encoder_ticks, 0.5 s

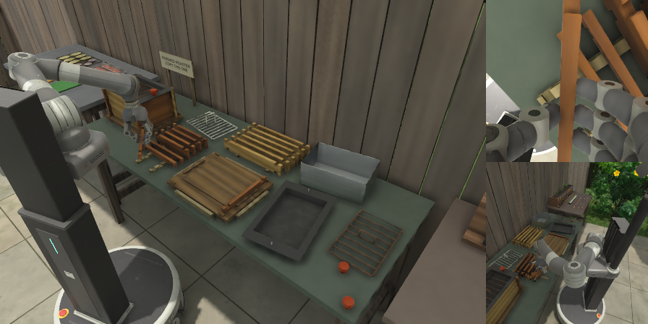R joints -68 78 -76 132 66 85 -29, 447 24 118, 0 -1 -100, 52 -85 1, 9, tips 0 -17 175, 30 15 178, 0 15 178, -30 15 178. Torso joints 822. Base. Camera -672 -1015 1016, 73 33 -59, 38 -92 -4
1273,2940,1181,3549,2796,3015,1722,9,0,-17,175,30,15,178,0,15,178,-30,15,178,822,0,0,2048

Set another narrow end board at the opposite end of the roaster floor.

1471,2963,1168,3546,2798,3033,1747,0,0,9,161,30,0,172,0,0,172,-30,1,172,821,0,0,2048
